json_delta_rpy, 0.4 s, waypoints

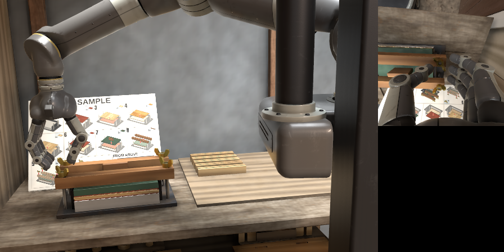R 339 672 980, 0 0 -100, -22 98 0, 35, tips 0 -30 175, 30 28 178, 0 28 178, -30 28 178. Base. Camera -628 272 1265, 98 6 -21, 5 -100 -3

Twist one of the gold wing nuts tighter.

{"arm": {"position": {"x": 0.4, "y": -1.1, "z": -15.3}, "grip": 0.17, "thumb": {"thumb_x": 0.0, "thumb_y": 4.0, "thumb_z": 1.0}, "index": {"index_x": 0.0, "index_y": -5.0, "index_z": 0.0}, "middle": {"middle_x": 0.0, "middle_y": -5.0, "middle_z": 0.0}, "ring": {"ring_x": 0.0, "ring_y": -5.0, "ring_z": 0.0}}, "base": {"forward": 0.1, "left": 0.0, "turn_left": 0.0}}
